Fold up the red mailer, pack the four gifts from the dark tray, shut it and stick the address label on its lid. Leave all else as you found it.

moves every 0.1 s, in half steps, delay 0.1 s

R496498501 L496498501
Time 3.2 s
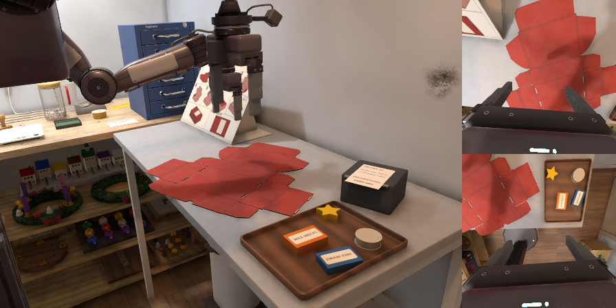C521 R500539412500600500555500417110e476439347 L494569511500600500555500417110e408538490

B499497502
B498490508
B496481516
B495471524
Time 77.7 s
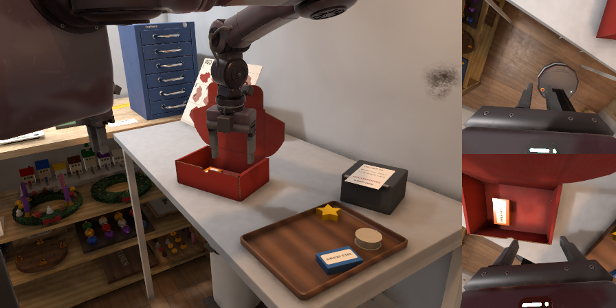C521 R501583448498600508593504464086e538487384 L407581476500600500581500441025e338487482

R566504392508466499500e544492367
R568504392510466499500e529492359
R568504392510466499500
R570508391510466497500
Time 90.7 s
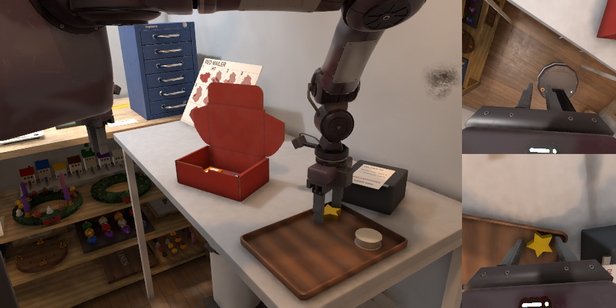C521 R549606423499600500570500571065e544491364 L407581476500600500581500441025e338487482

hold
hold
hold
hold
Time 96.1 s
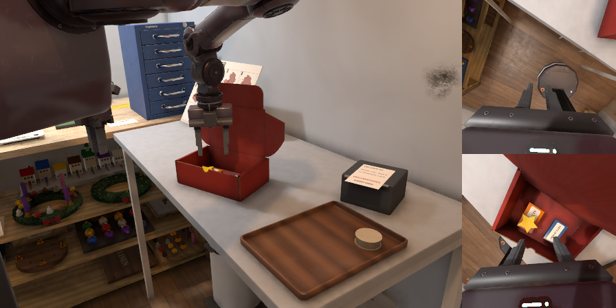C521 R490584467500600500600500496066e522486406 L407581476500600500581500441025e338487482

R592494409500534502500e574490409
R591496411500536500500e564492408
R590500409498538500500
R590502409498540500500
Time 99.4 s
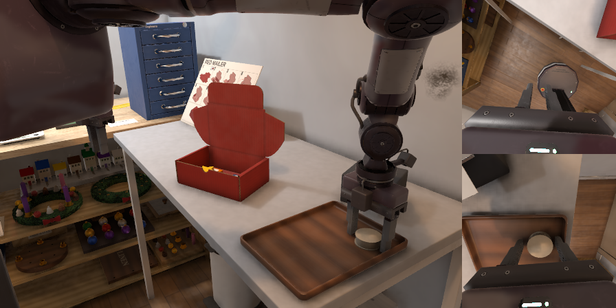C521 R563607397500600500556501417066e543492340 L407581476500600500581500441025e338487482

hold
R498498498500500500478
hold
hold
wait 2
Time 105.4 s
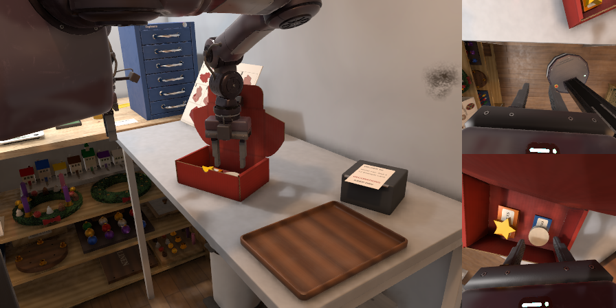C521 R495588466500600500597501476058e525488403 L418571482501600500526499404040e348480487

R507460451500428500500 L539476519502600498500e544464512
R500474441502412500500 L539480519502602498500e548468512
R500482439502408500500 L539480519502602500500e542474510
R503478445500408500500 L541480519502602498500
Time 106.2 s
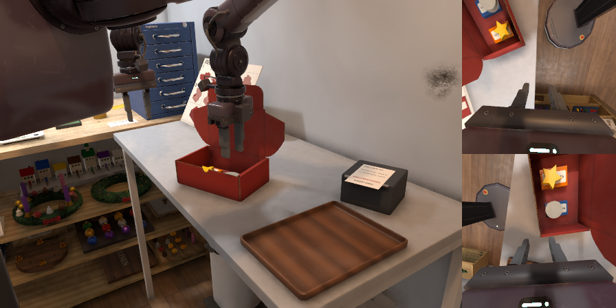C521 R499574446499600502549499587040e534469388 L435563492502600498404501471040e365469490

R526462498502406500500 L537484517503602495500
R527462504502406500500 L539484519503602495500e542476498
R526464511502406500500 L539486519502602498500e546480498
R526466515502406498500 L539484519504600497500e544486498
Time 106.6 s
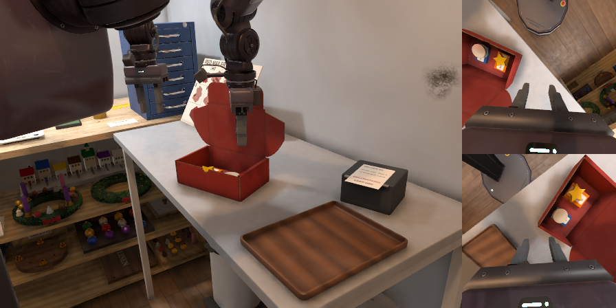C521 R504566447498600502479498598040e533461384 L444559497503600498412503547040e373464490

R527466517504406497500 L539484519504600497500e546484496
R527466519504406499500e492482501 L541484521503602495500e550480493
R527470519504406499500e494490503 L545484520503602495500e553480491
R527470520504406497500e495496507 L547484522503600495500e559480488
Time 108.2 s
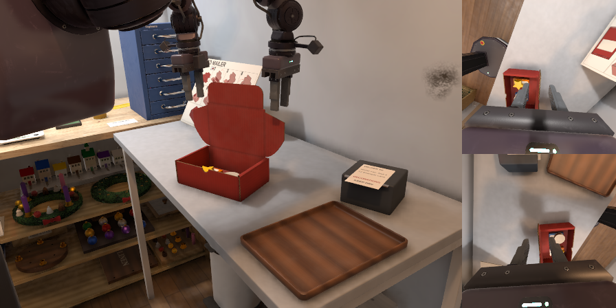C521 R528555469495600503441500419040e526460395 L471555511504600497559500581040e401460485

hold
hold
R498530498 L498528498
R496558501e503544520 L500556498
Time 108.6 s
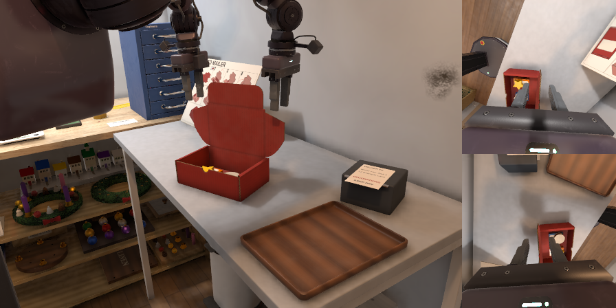C521 R528555469496600504441500419040e526461395 L471555511505600497559500581040e401461485

R496558501e504552518 L502560498e517546510
R498544500500500500460 L501546496500500500460e511544509
R497524496 L499524494
hold
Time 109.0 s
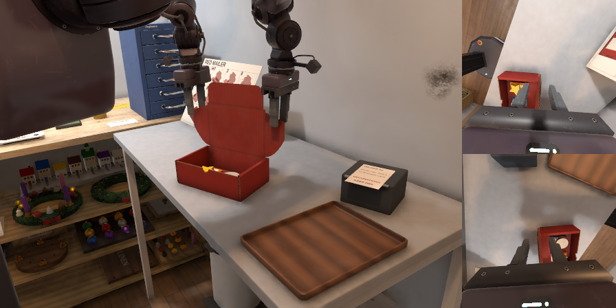C521 R528567470495600503441499419040e528468397 L472568511504600497559500581040e403469487

L495496497
hold
hold
hold
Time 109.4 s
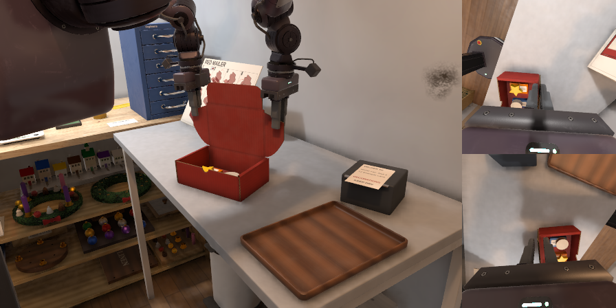C521 R528567469495600503441500419011e528468397 L471567510504600497559500581003e403468487

hold
R497500496500504500500 L497500496500496500500
R493502491500522500500 L495500491502476500500
R486502486500546500500 L490500483502454500500
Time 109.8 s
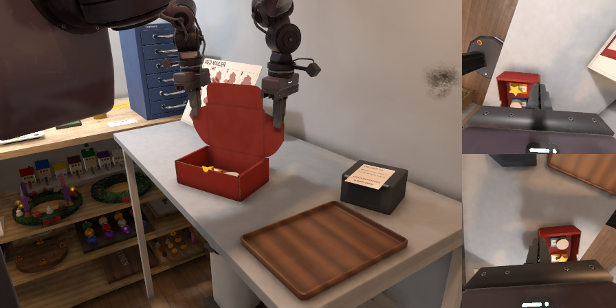C521 R528567469495600503438500421002e528469396 L471567510504600497556500583002e402469488

R479502483500566500500 L491502475500436500500
R475502483500578500500 L492502471500424500500
R472502486500582500500 L496502468500418500500
R468502490498582500500 L500502468498418500500
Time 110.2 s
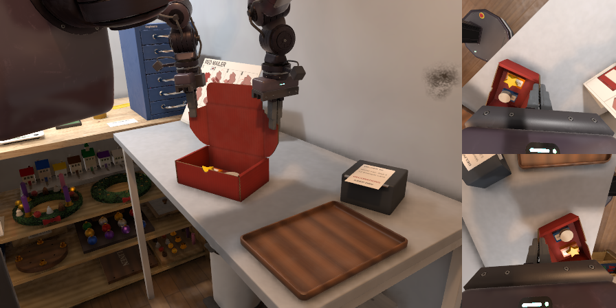C521 R523567466498600506408501461002e532472392 L469567505506600500509499600002e397472490

R469502494498584502500 L504502467498418500500
R467502498498582502500 L508502469500418500500
R468502500500578500500e492514517 L510502470500422498500e520506495
R470504502504574499500e488498518 L512502470501428496500e521494493
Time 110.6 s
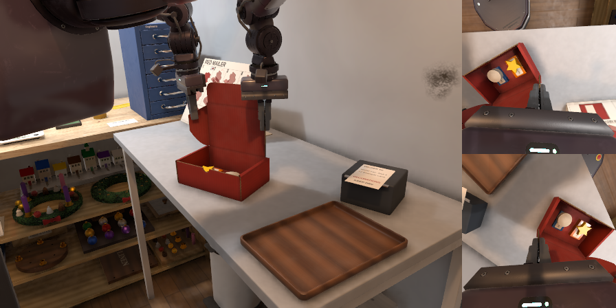C521 R518567466501600506401500515002e532475392 L471567500505600503455499589002e397475490

R471506498510566497500e495498507 L508506471507436491500
R473512494517552492500 L502510471514448486500
R475520483528532484500 L492518471525468478500
R476526473535514477500 L483526468534488471500e461526511
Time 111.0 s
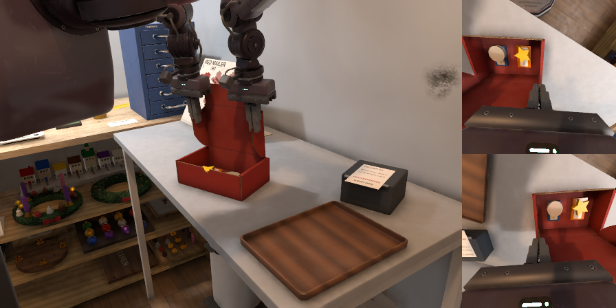C521 R511569465512598515421500562002e534476391 L472569493511598516417500556002e395476491

R475534467541504472500e519536475 L478534469540498468500e467534511
R478540469544500468500e511542488 L478540471544500466500
R480542474544500468500 L480542474544500466500
R483542478542500470500 L483542478542500468500
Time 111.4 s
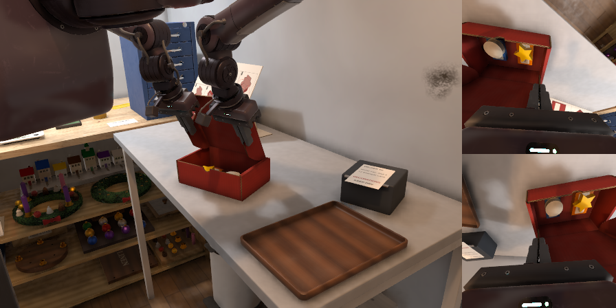C521 R506576459533582546423496563002e536484388 L468577487533582546416503554002e390484492

R488538484539500472500 L487540482538500470500
R490532487531500478500 L490534485533500475500
R495518493518502487500 L493520491518500485500
hold
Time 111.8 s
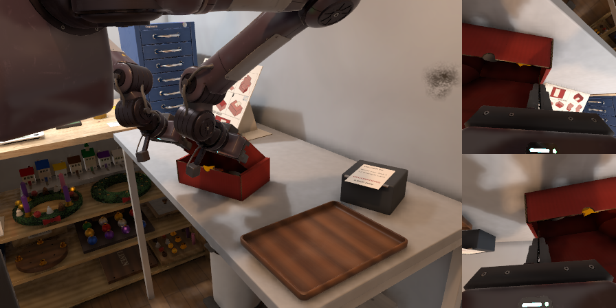C521 R504584456547560565422494562002e532491393 L466584484547560565417505555002e397490491

R500498498500500500500
L498498498500500500500
hold
hold
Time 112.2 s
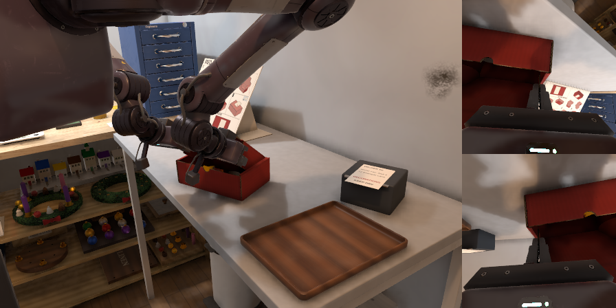C521 R504585456547559566422494562002e532491394 L466585484547559566417505556002e397490491

R500498498500500500515
hold
hold
hold
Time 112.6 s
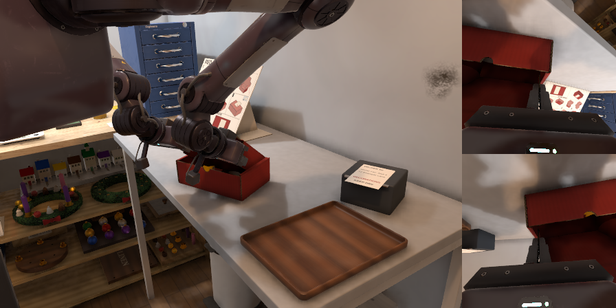C521 R504585456547559566421495562002e532490394 L466585484547559566417505556002e397491491

hold
hold
R495496497
R490484485500498498500
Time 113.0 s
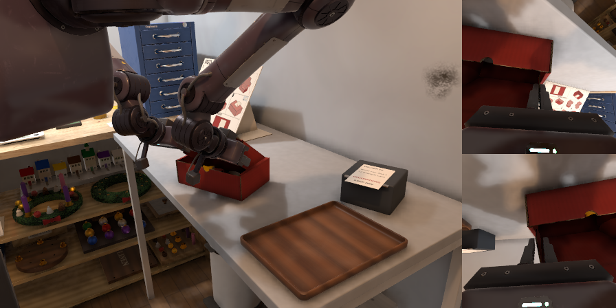C521 R504584456547559566422494562017e532490393 L466585484547559566417505555002e397491491

R482472474497494494500
R478470471
R485474468498500500500
R522484455487500510500
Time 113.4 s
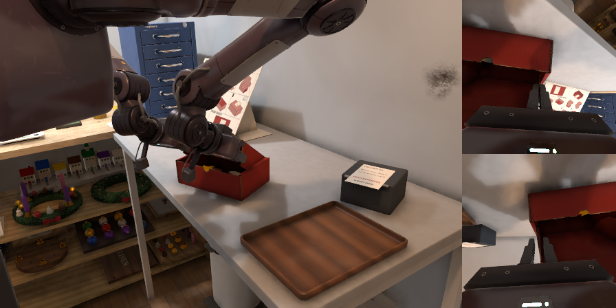C521 R501579451547559566420497560017e537496385 L466585484547559566417505555002e397490491

R555492444478502519523e530396441
R558492456482512529500e533436405
R548494467487524536500e527488399 Le510492497
R545496472489530538500
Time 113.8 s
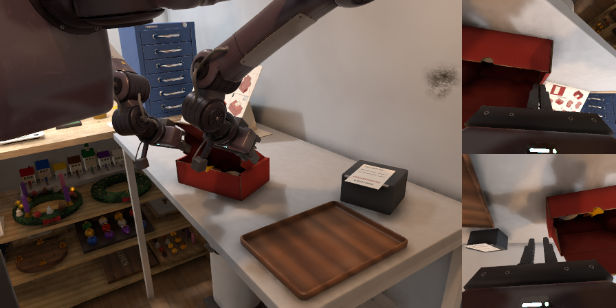C521 R511578441539574555425491565025e543484367 L466585484547559566417505555002e397491491

R541492478491534540540
R527478490494550547540
R508460503495566555536
R493448511497574555500e498476512
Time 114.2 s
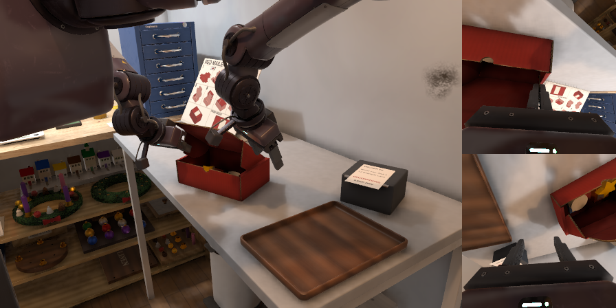C521 R519574437526588539457474586076e544481357 L466585484547559566417505555002e398490491

R482440519499576549500e496472527
R462428530501576536500e491472554
R443424540501574522500e481454585
R431438554504562514500e462432608
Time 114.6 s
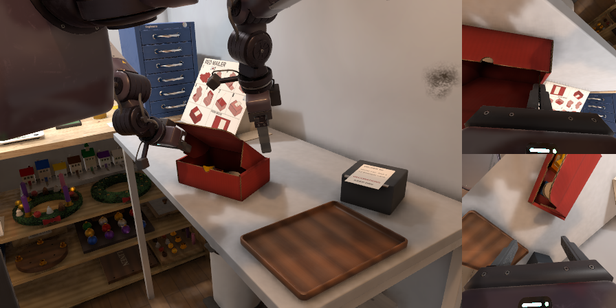C521 R514560443515595528520469593090e542473368 L466585484547559566417505555002e398490491

R426454567505546507500e450430608
R426472575506528503500e440442605
R424486581510518499500e435466602
R425490583512514498500e436490594
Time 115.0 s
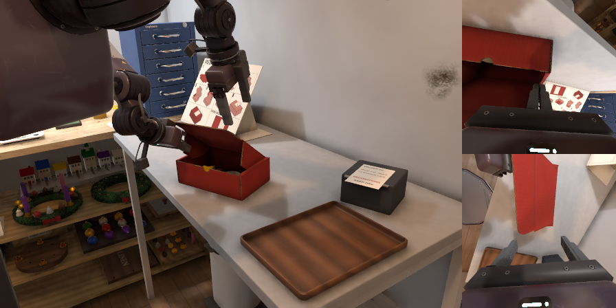C521 R498551458519594527549467581090e529461391 L466585484547559566417505555002e398490491

R429494574510512499500e439504581
R456510544510506497500e461512552
R484528512508502497500e487520524 L499500496500500498515
R499522496506500499500e501514506 L501500496
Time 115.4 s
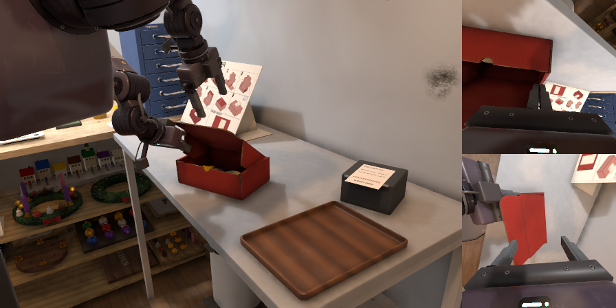C521 R486553471523592532553461575090e520463403 L465585484548559566417505555002e398490491

hold
hold
hold
L500498498500500500500
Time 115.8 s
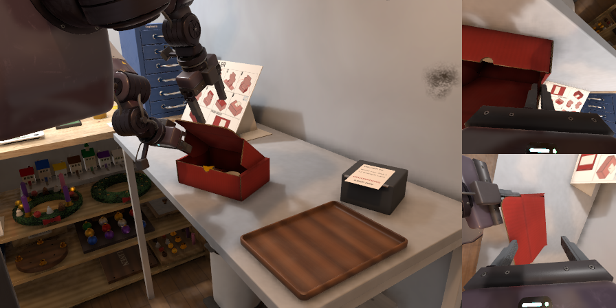C521 R486555471523591534553459574090e520463403 L466585484548558566417506555017e398490491

L497494496
L488484484502502502500
L480472470503502504500
L478470469503502504500
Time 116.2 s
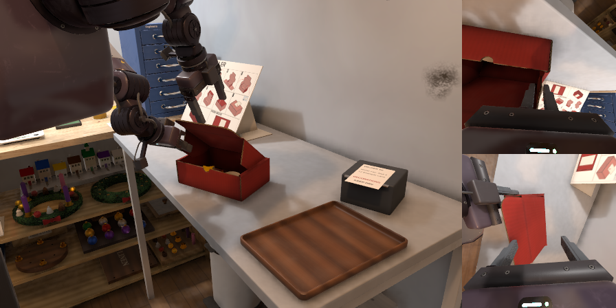C521 R486555471523591534553459574090e521463403 L464583482548559566417504556017e393493491

L475474477501500504500
L454482504489500510500
R500500498 L432492534476498515523
L439492541467486509500e436408507
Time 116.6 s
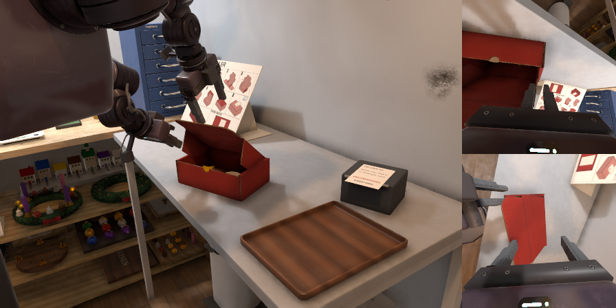C521 R486554471523591534553459574090e521463403 L455578481544565562417502556017e380489493

R499502496 L453494537462474499500e423450497
R495510491502500498500 L460496534461470497500
R490520485503500495500 L466496533459466496540
R487526482505500495500 L484502532451454493540
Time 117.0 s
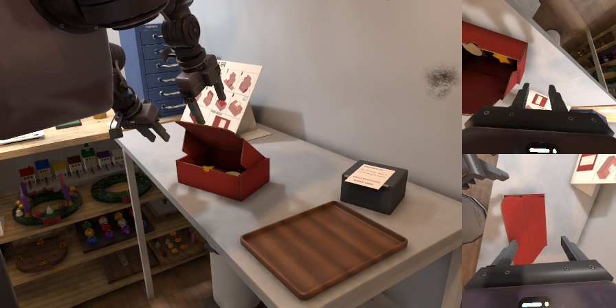C521 R485556470524591534553458574090e520464404 L445577489534581548409516537047e363482492

R487528480507500495500 L502508532442444492540
R489528481507500495500 L512510531438438490532
R492526483508500497500 L516508528438436490500e504508501
R494516487504500497500 L530512514445432497500e544506508
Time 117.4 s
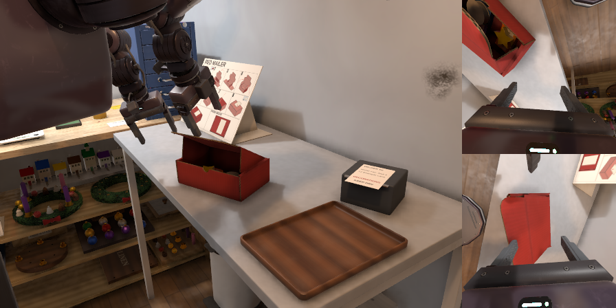C521 R482562467527588539551453572090e519467406 L445579497525594521406529485100e360483491

L548514499450428507500
L561514492453424513500
L565516487458428514500
L567518473475452509500
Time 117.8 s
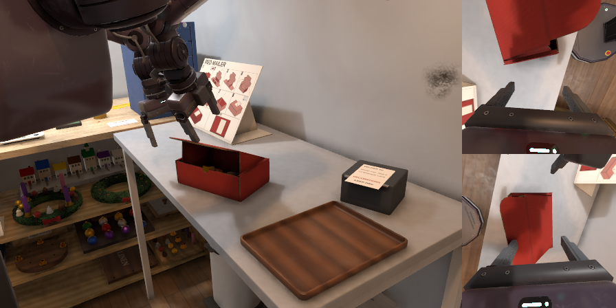C521 R482564466528588539551452571090e519467406 L456583498516599495430508429100e379487493

L562518465490480503500
L537516475498494500500
L511514488
L499508496
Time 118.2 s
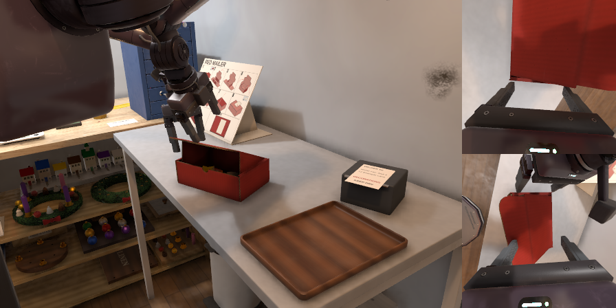C521 R482564466528588539551452571090e519467406 L467587493514598489442499418100e388491493

hold
hold
hold
hold
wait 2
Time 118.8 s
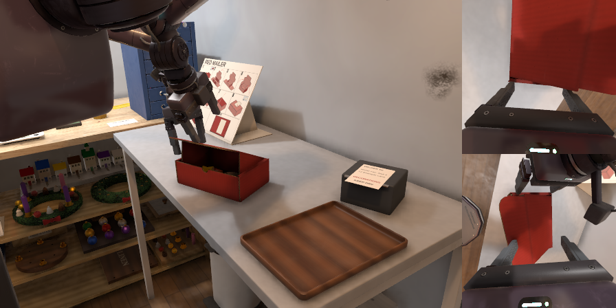C521 R482564466528588539551452571090e519467406 L467588493514598490442500419100e388491493

R502500498
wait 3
R497506490504502497500 L499508496502502500500
R492512487506504497500 L499516494502504500500
R490520485505502495500 L499520494
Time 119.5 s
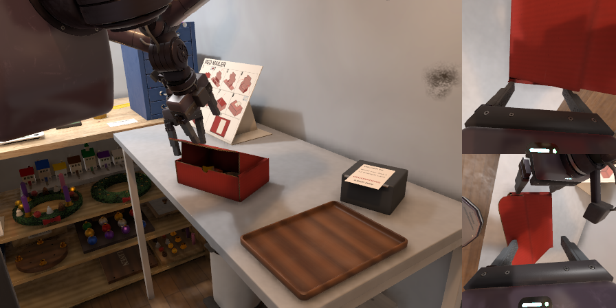C521 R481565465529587541551450570090e518468407 L467590493514599490441501420100e388492492

R488528484505500495500 L499518496e516504498
R487540482509500495500 L499520496
R488548484511500492500 L500526498
R492558487509500493500e472538528 L498528498
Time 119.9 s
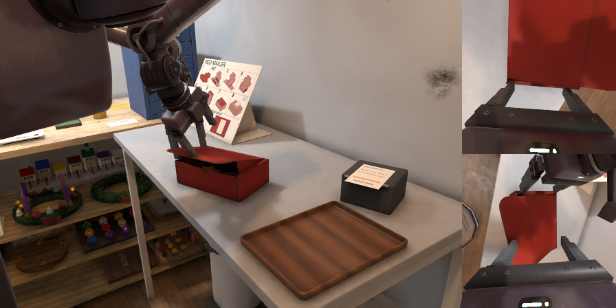C521 R479573461534582546549443566090e514474412 L467591493515598489440500420100e390492492

R495560495505500495500
R502554502504500497500
R507546507 L498528498502500502500
R514540514
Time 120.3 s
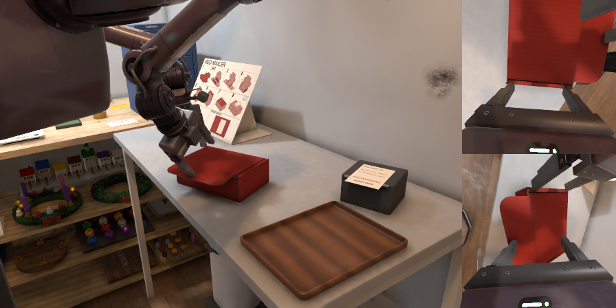C521 R478585461535580549547440564090e510482416 L467591493515598489440500420100e390492492

R521534523
R526524531
R529514534e502500502
R522506527e499496504
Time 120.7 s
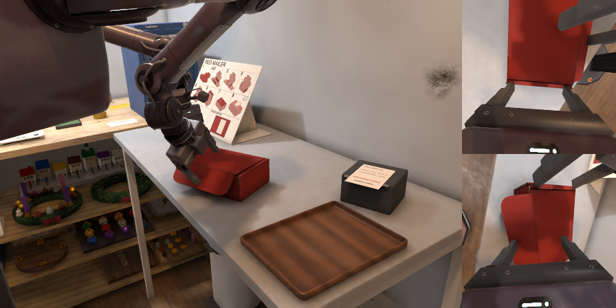C521 R481591464535581548548441565091e511484415 L467591493515598489441500419100e390493492

R512502514
R495498491500502500500
R476492469495502505500
R465482454489500510500
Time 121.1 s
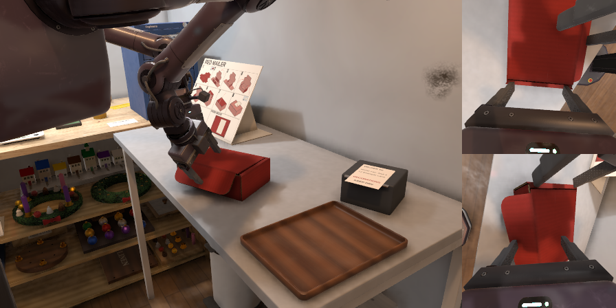C521 R480590462533583545549444567090e511484415 L468591493515598489442500419100e390493492

R467470452486500512500e511478492 L493526493
R480460469486500512500
R492458489487500510500
R500474498491500505500
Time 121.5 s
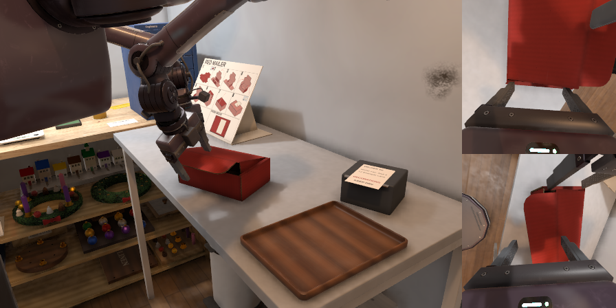C521 R475583456526590536553456572090e515478412 L468591493515598489442500419100e390493492

R500492500496500503500
hold
hold
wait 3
R502500500
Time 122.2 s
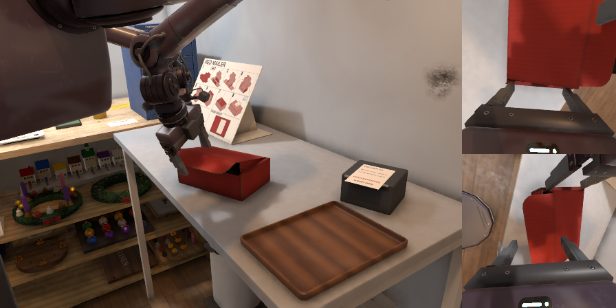C521 R475582456525591534554458573090e515477412 L468591493515598489442500419100e390493492

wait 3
R514504516
R526508531500498500500
R531500536504498497500
R529490534505500495500
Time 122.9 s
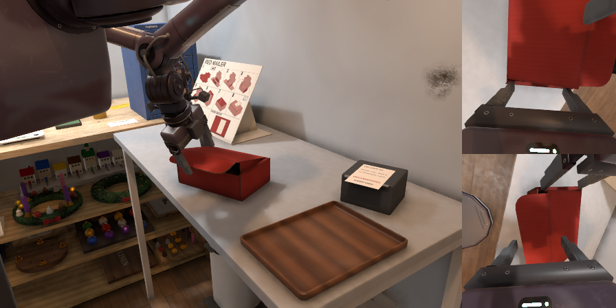C521 R478583460525590535553457573090e517478411 L468591493515598489442500419100e390493492

R527490533
R527498533e502496498
R527508535502500500500e502500498
R527514535500500502500e502508500
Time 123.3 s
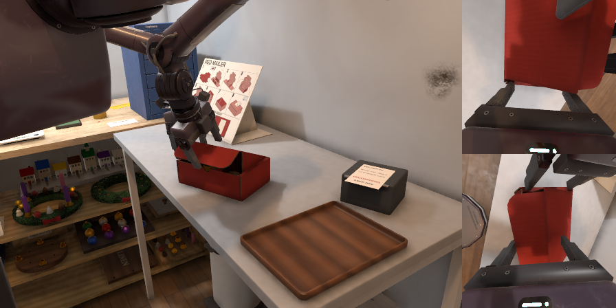C521 R483582467526590536553456573091e517477410 L468591493515598489441500419100e390493492

R529516534495500505500e502508500
R527516533493500507500
R515512520495500505500
hold
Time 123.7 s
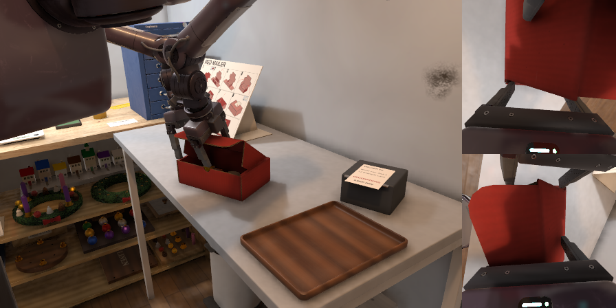C521 R488585474523592532554461574090e517479410 L468591493515598489441500419099e390492492

R502502502
hold
R502500500
R495492491502500498500
R485484478504500497500
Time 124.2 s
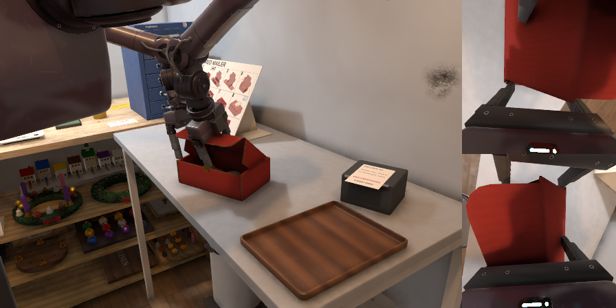C521 R488585473523592532554460574090e517478410 L468591493515598489441500419099e390493492

R472480461
R465480448500500500520
R467484454493500505500
R473490463487500510500e503490495
